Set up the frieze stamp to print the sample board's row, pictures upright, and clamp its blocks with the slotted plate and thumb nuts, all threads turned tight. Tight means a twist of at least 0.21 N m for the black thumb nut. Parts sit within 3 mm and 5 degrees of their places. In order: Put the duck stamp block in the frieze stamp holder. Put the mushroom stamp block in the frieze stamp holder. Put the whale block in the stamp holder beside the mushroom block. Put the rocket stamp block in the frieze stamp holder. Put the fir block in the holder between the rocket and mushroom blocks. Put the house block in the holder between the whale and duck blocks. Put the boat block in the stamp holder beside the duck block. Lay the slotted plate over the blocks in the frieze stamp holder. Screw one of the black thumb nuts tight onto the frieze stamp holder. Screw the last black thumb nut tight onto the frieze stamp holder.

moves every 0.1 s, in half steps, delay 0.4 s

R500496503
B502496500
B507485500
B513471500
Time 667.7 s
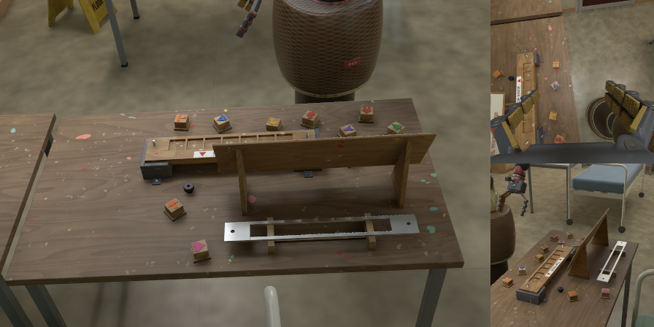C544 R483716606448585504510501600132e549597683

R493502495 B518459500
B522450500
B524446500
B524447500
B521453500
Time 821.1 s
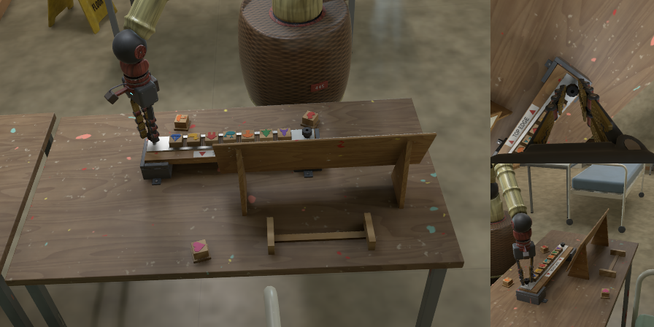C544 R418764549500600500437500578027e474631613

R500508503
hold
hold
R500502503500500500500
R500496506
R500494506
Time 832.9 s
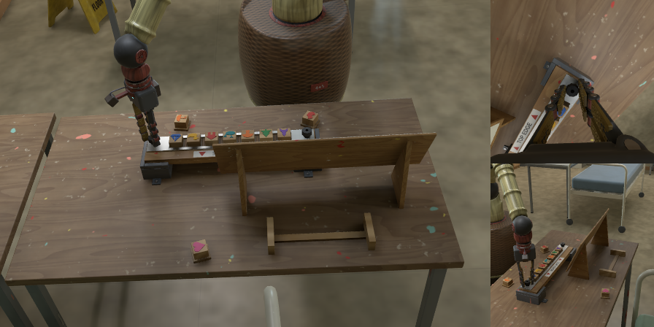C544 R418767549500600500444500583027e473633612

hold
R500496506500550500500
R500496506500600500500
R500496506500624500500
R500496506502626499500
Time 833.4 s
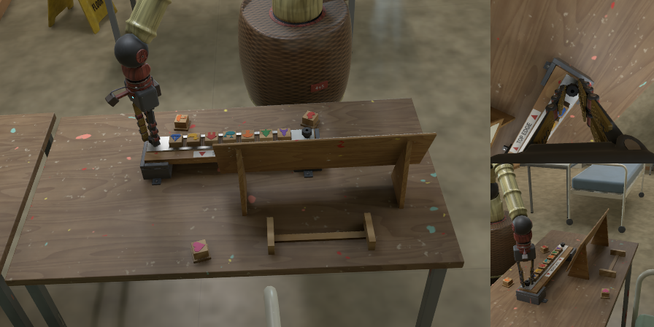C544 R418767549500600500444500583026e473633613

R501496504502626499500
R501496504500626500500
R501496504500626500500
R500496503500626500500
R500496503500626500500
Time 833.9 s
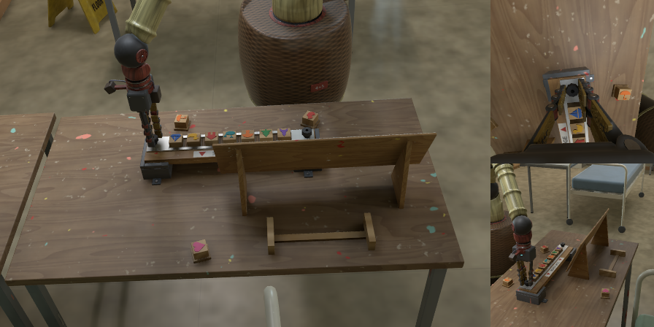C544 R418767549500600500519500598026e473633612

R500496503500624500500
R500496503500624500500
R500496503500624500500
R498496501500624500500
R498496501500624500500
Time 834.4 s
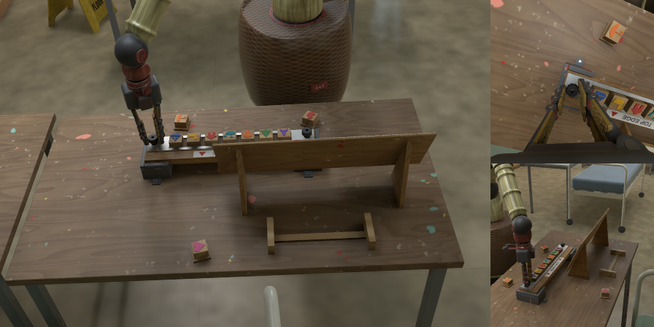C544 R418767550500600500597500524026e473633612

R498496501500624500500
R498496501500626500500
R497496503500626500500
R497496503500624500500
R497496503501624502500
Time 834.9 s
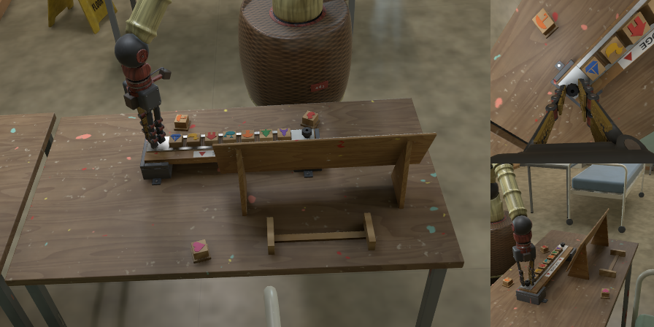C544 R418767550500600500564500424026e473633612

R497496503501624502500
R497496503501624502500
R495496504501624502500
R497496505501626502500
R497496505501626502500
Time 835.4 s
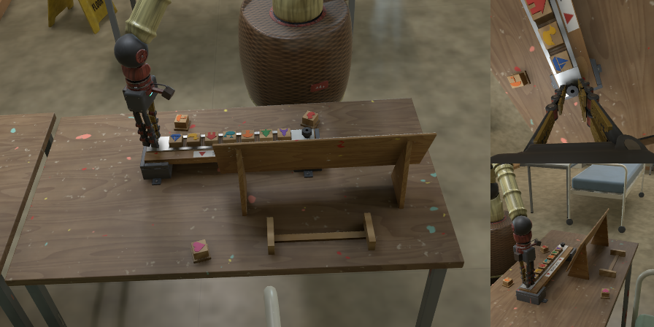C544 R419767549500600500459500409026e473633612

R497496505503624500500
R497496505503616500500
R497496505500574500500
R500496506500528500500
hold
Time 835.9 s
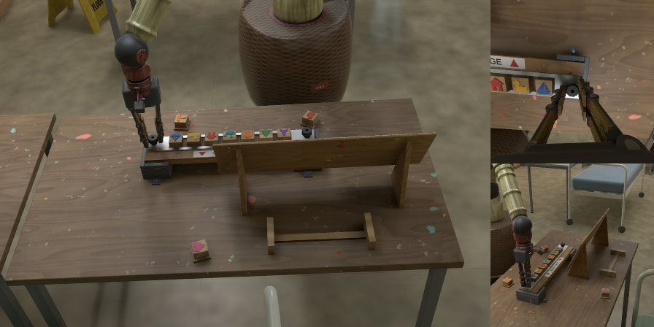C544 R418767549500600499400500510026e473633612

hold
R500496506500500500512
hold
hold
hold
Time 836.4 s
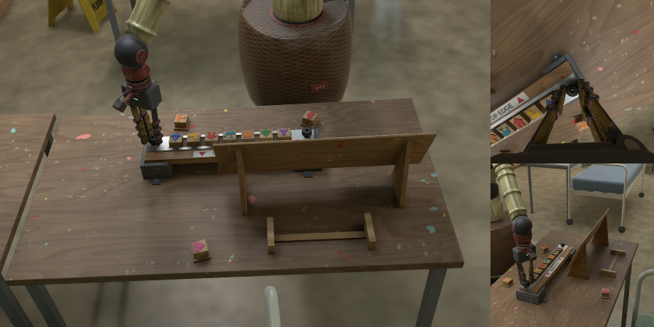C544 R418767549500600500414500551026e473633612

hold
R500494503
R501496502501490502500
R501496502500450500500
R501498502500404500500
R501496502500380500500
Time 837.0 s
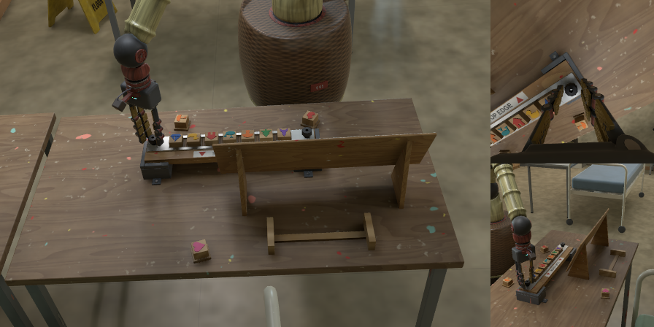C544 R418767550500600500414500552038e472632612

R503496503500376500500
R503496503499376498500
R501496504499376498500
R500496503500376500500
R500496503500376500500
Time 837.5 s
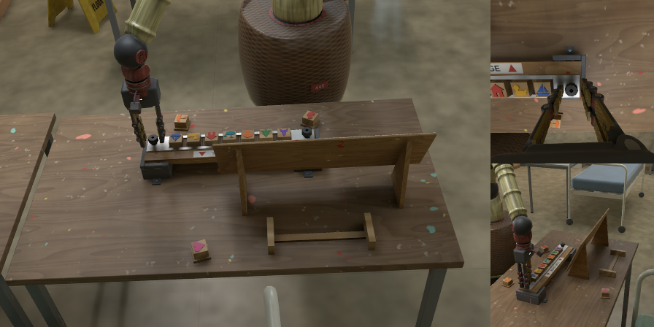C544 R418767549500600500401500486038e472633612

R501496502500376500500
R501496502499376498500
R503496503499376498500
R501496504500376500500
R500496503498376501500
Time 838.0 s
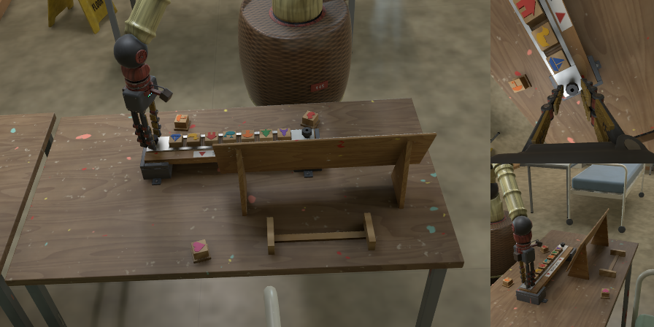C544 R418767550500600500470500405038e472633612

R501496502498376501500
R501496502500376500500
R501496502500376500500
R501496502500376500500
R501496504500376500500
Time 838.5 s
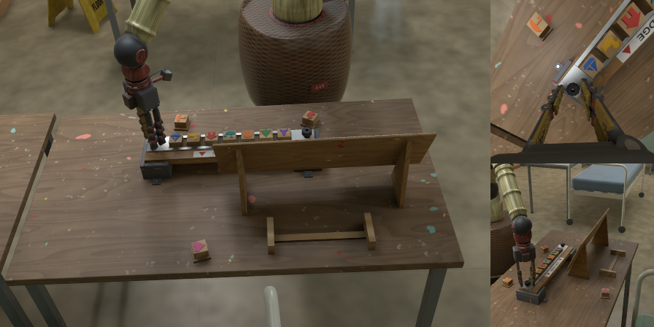C544 R418767549500600500573500432038e472632612

R500496503500376500500
R500496503499376498500
R501496502499376498500
R503496503500376500500
R503498503498374501500
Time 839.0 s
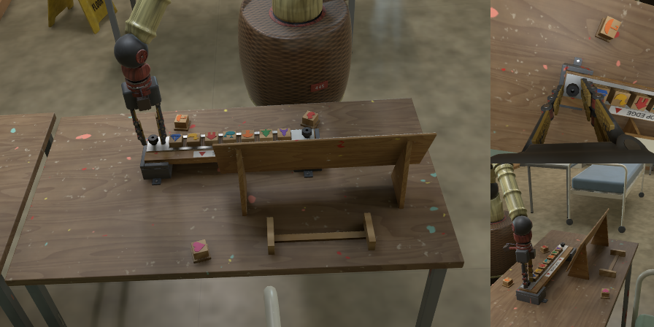C544 R418767550500600500593500536038e473632612

R503498503500374500500
R500496503500376500500
R501496502500384500476
R501496502499426498500
R503496503499472498500
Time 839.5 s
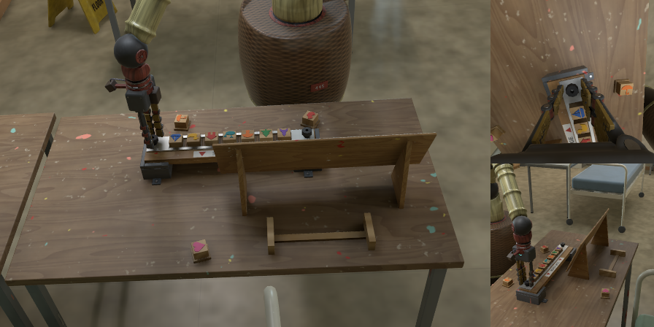C544 R418767550500600500507500600038e472632612

hold
hold
hold
hold
hold
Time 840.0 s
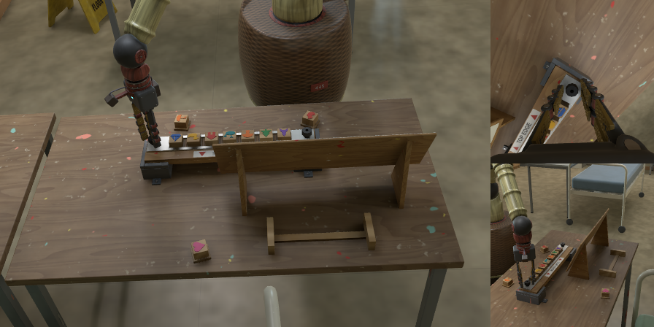C544 R418767549501600500444500583037e472632612

hold
hold
hold
hold
R498496504501550502500
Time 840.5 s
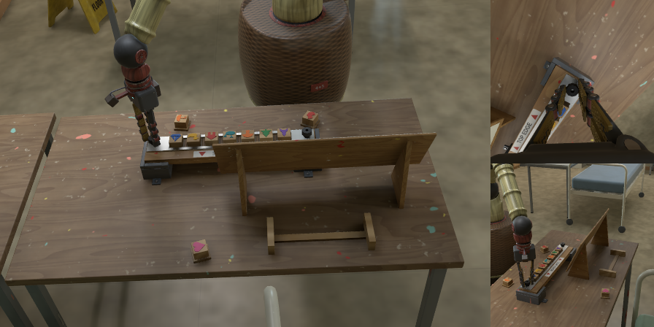C544 R418767549501600500444500583027e472632612

R498496504501600502500
R498496504501622502500
R498496504501624502500
R498496504501626502500
R498496504501626502500
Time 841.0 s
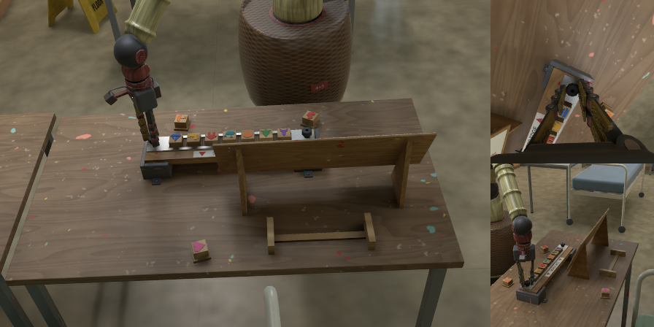C544 R418767549501600500464500593026e472632612

R498496504501626502500
R500496503503626500500
R500496503503626500500
R500496503500626500500
R500496503500626500500
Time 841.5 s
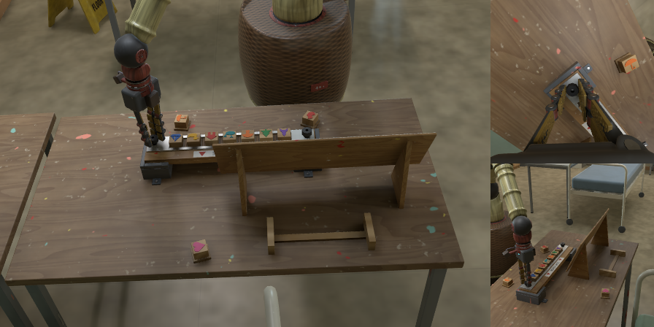C544 R418767549500600499568500573026e472632612

R500496503500626500500
R500496503500626500500
R500496503500628500500
R500496503500628500500
R500496503500626500500
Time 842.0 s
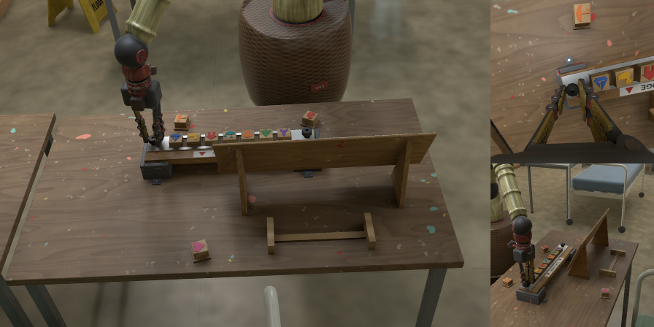C544 R418767549500600500596500470026e472632612

R497496503500626500500
R497496503500626500500
R497496503500626500500
R497496503501626502500
R497496503501626502500
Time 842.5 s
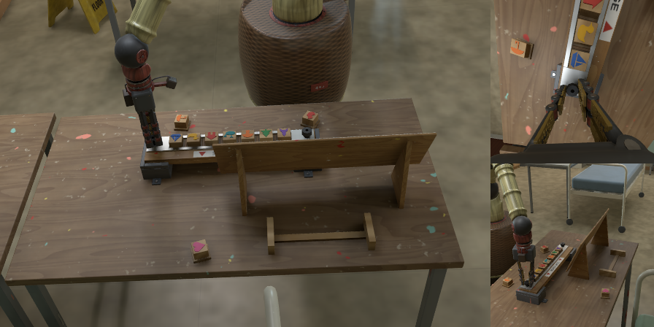C544 R418767549500600500514500401026e472632612

R497496503501626502500
R498496504500626500500
R498496504500626500500
R498496504502626499500
R498496504502616499500
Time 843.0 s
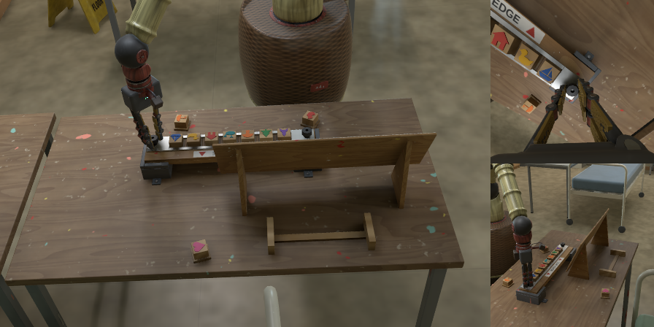C544 R418767549500600500417500445026e472632612

R498496504502576499500
hold
R498496504500506500500
hold
hold
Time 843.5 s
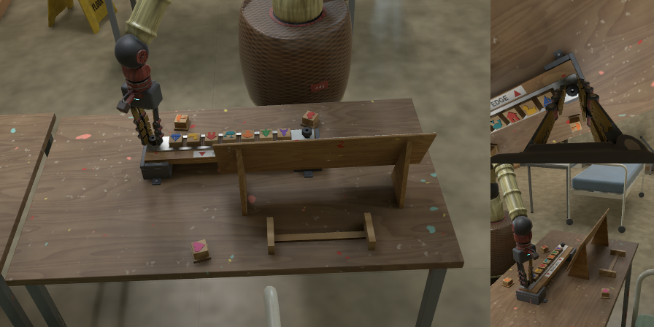C544 R418767549500600500411500546026e472632612

R498496504500500500512
hold
hold
hold
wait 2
R503496503500492500500
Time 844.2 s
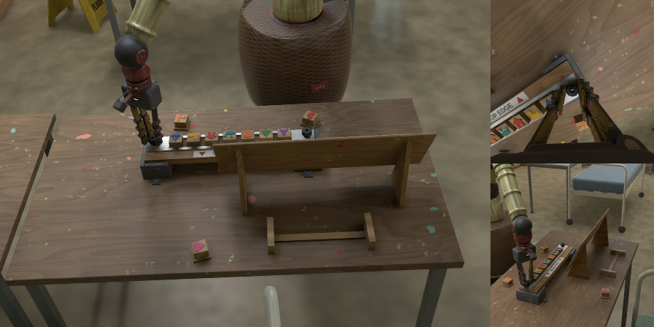C544 R418768549500600500414500551027e472632612

R503496503500450500500
R501496502500406500500
R501496502500382500500
R501496502500376500500
R501496504498376501500
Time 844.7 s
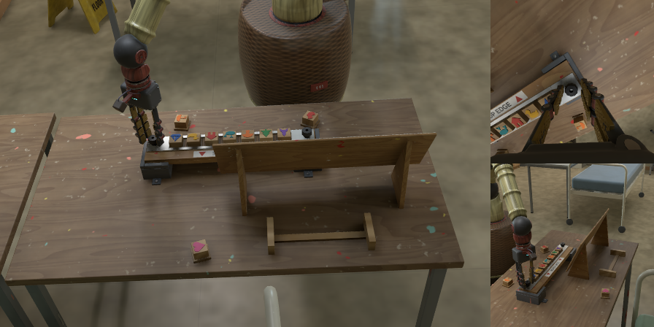C544 R418767550500600500411500546038e472632612

R501496504499376498500
R501496504499376498500
R501496502500376500500
R501496502500376500500
R501496502500374500500
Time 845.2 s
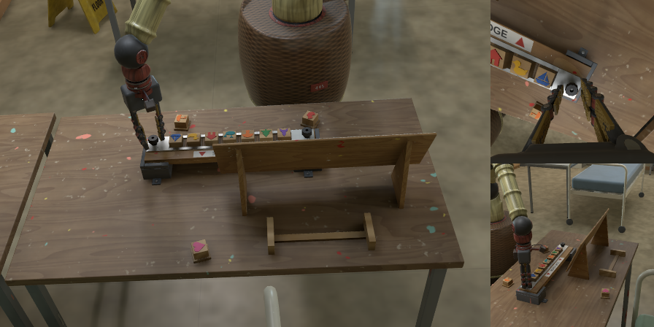C544 R418767550500600500417500445038e472632612

R500496503499376498500
R500496503500376500500
R500496503500376500500
R503496503500376500500
R503496503499376498500
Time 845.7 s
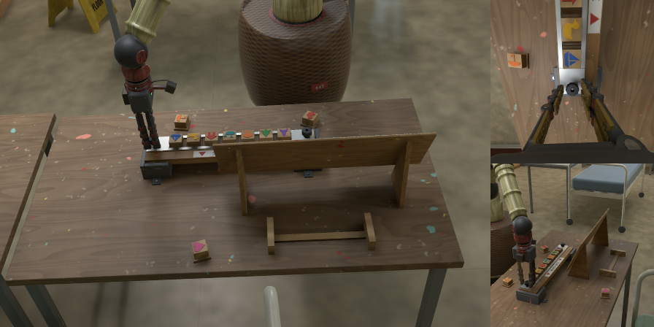C544 R418767549500600500515500401038e472632612

R501496502499376498500
R500496503498376501500
R500496503498376501500
R503496503500376500500
R503496503500376500500
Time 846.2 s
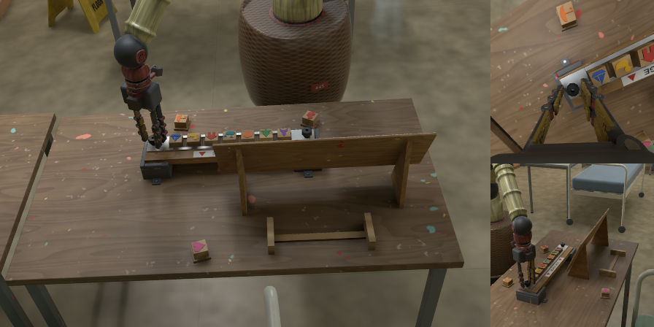C544 R418767550500600500595500470038e472632612

R501498502500376500500
R501496502500376500500
R501496502500376500500
R501496502499376498500
R501496504499376498500
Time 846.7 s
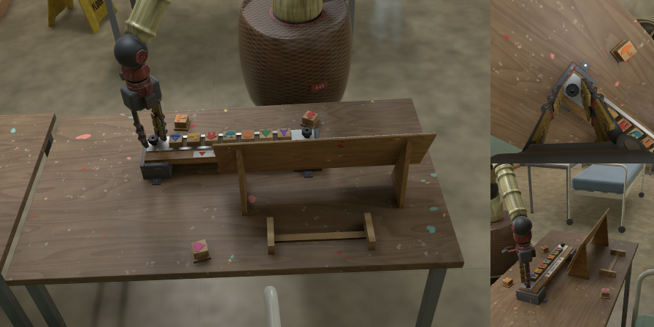C544 R418767550500600500568500573038e472632612

R501496504500384500476
R501496502498424501500
R501496502
Re501520502
R501496504500500500500
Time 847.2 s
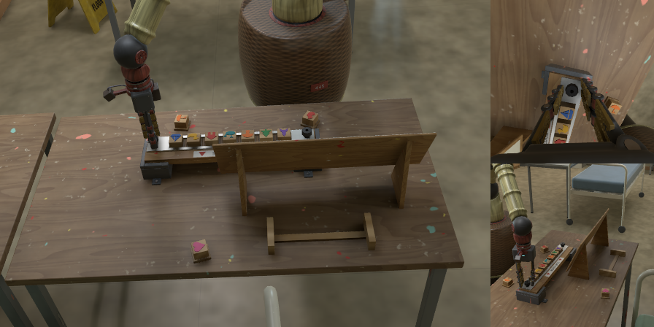C544 R418767550500600500464500593038e472632611

hold
hold
hold
hold
hold
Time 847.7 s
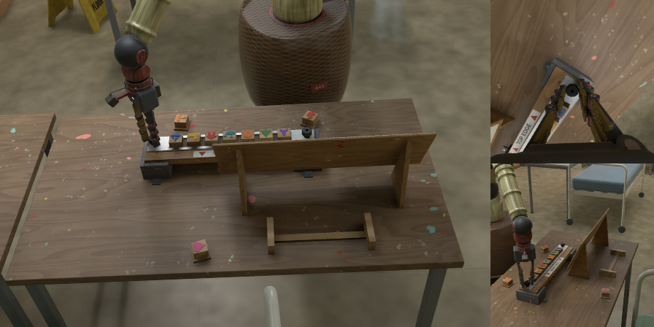C544 R418767549500600500444500583028e473633612

hold
hold
R501496504500550500500
R501496504500600500500
R501496504500624500500
R501496504500626500500
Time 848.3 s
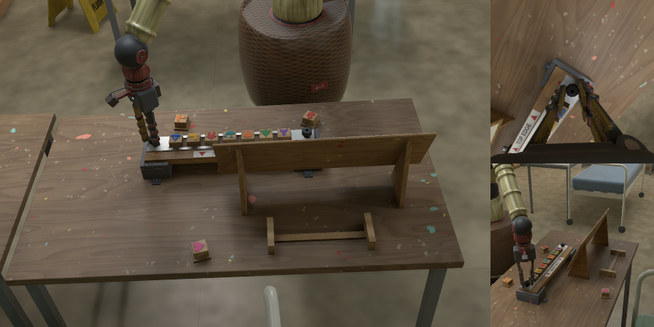C544 R418767549500600500444500583027e473633612

R501496504502626499500
R501496504502624499500
R500496503500624500500
R500496503500624500500
R500496503500624500500
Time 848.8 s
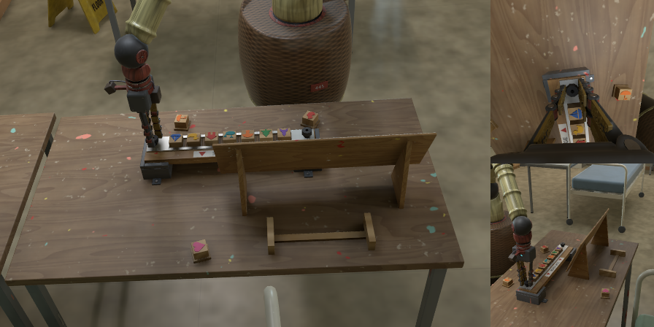C544 R418767549500600500520500598027e473633612

R498496501500624500500
R498496501500626500500
R498496501500626500500
R498496501500624500500
R498496501500624500500
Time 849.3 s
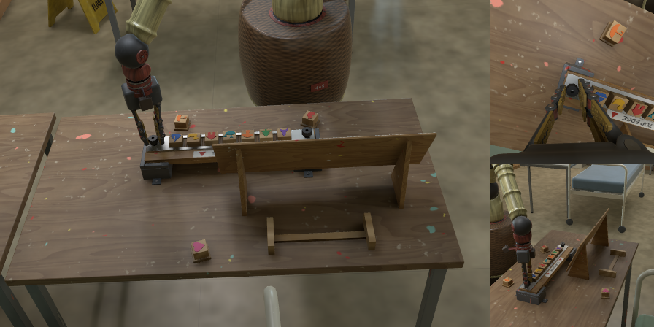C544 R418768550500600500597500525027e473633612

R497496503500624500500
R497496503500624500500
R497496503501624502500
R497496503501626502500
R497496503501626502500
